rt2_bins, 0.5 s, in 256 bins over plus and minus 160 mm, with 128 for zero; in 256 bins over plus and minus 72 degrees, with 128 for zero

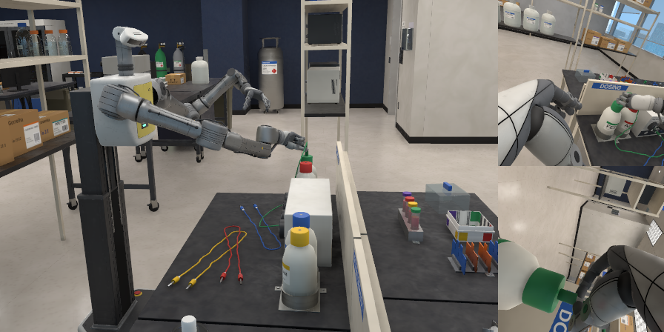R 805 207 261, 92 1 -39, 0 100 3, 0, tips 18 40 123, 22 60 124, 7 48 68, -11 46 60. L 524 552 406, 0 -77 -64, -100 0 0, 104, tips 9 10 133, 25 -112 135, 7 -113 135, -11 -113 131. Base. Camera 842 -1920 772, -14 95 -27, 99 14 -3

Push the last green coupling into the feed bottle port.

0 129 128 136 128 128 128 255 128 128 128 128 128 128 128 128 128 128 128 128 128 128 128 128 128 128 0 128 128 128 128 128 128 128 128 128 128 128 128 128 128 128
